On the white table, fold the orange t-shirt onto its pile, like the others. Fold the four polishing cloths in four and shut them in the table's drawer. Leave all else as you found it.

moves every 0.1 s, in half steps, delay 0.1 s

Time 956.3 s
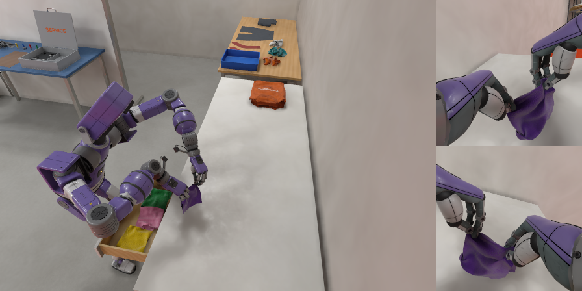C542 R458753441517596522589495454000t511545622i521555626m502558626r488548621e394707372 L471753460486596477429507570000t512450620i520455623m505442627r487453622e435689556

R476502486499482498500 L465504498502482499500e496484500
R476502486499482498500 L466504500500482500500
R476502487497484499500 L465502498499482498500
R474502488498484501500 L465504498501480497500
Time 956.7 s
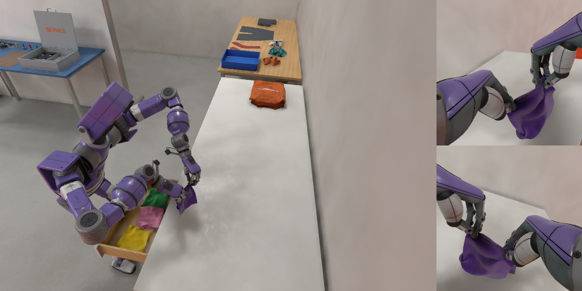C542 R453753438516596524594493466000t511545622i522555626m502558626r488548621e387708367 L463753459490596474420508560000t512450620i520455623m505442627r487453622e434688557

R474502488500482500500 L463504499501480497500
R474502488499482498500 L463502499499482498500
R478502491499484498500 L468502499499484498500
R480502492499486498500 L473502501501486497500
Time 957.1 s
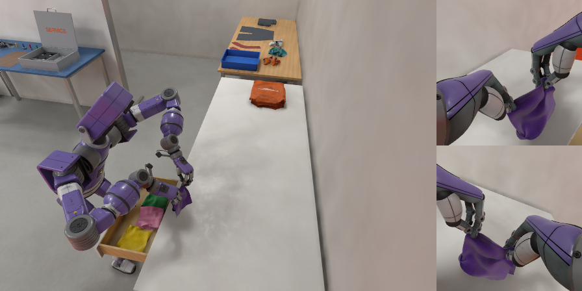C542 R447754437514596524597492478000t511545622i522555626m502558626r488548621e381708362 L455754458495596472413509549000t512450620i520455622m505442627r487453622e435690556

R485502493500490500500 L479502501501488497500e504494488
R490502495500494500500 L485502501
L492502503502496499500
R499500498
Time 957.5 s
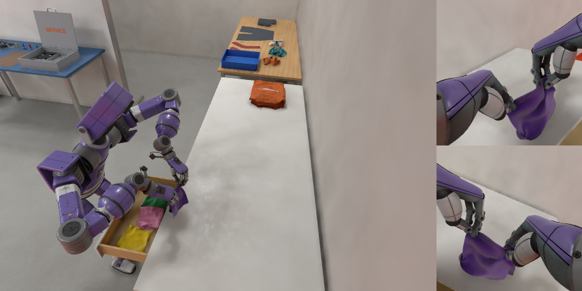C542 R444754436513596525598491485000t511545622i522555626m502558626r488548621e377709360 L451754458498596472410510543000t512450620i520455622m505442627r487453622e435689555

hold
hold
hold
hold
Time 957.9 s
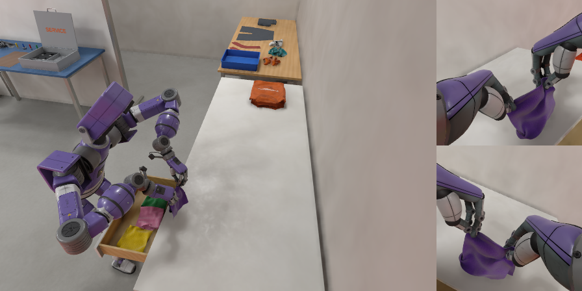C542 R444754436513596525598491485000t511545622i522555626m502558626r488548621e377709360 L450754458498596472410510543000t512450620i520455622m505442627r487453622e436689555

hold
B498500500
B490497502
R499498498500500500500 B478494504
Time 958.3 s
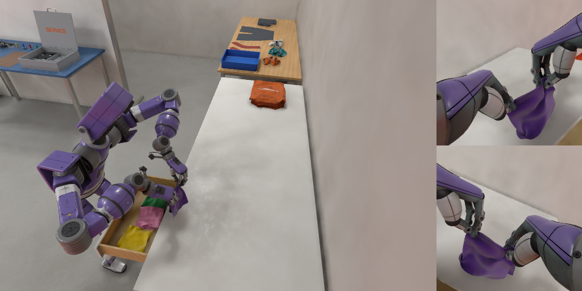C542 R443755436512596525598491485000t511545622i522555626m502558626r488548621e376709361 L450754458498596472410510543000t512450620i520455622m505442627r487453622e434689555

B465491507
B454488509
R497498499 B446485511
B441484511
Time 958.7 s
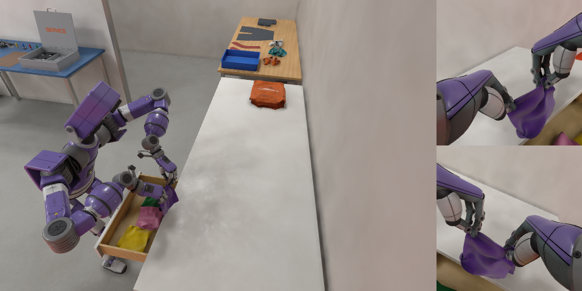C542 R425754439512596525599491488000t511545622i522555626m502558626r488548621e360709362 L431754461498596472409510540000t512450620i520455622m505442627r487453622e413689557

B439483512
B440484512
B444485511
B450486509
